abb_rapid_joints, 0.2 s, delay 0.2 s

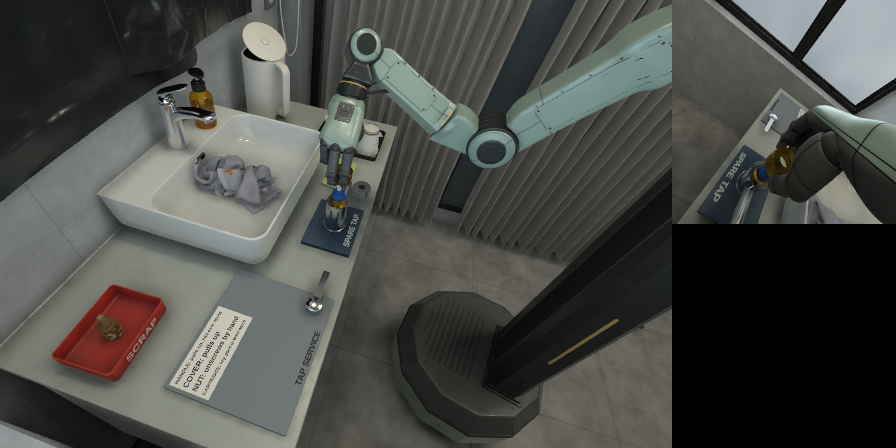R joints -12 29 89 41 -112 -73, 570 229 192, 0 1 -100, -21 98 1, 38, tips 20 26 149, 30 83 150, 7 83 150, -14 52 67. Torso joints 718. Base. Camera 319 791 684, 27 -62 -74, -86 -50 10
MoveAbsJ [-11.7,28.7,89.4,41.1,-112.3,-72.5], vmax, fine, tool0;
g_MoveTo 38.0;
Set_thumb [19.7,25.8,148.5];
Set_index [30.5,83.0,150.1];
Set_middle [7.5,82.8,149.8];
Set_ring [-13.5,51.8,67.5];
Set_torso [717.5];
Set_base [0.0,0.0,0.0];

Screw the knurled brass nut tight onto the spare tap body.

MoveAbsJ [-12.0,28.8,88.3,40.6,-112.2,-73.6], vmax, fine, tool0;
g_MoveTo 23.6;
Set_thumb [21.6,50.8,142.3];
Set_index [28.8,69.6,146.9];
Set_middle [8.1,70.5,145.8];
Set_ring [-13.5,51.9,67.5];
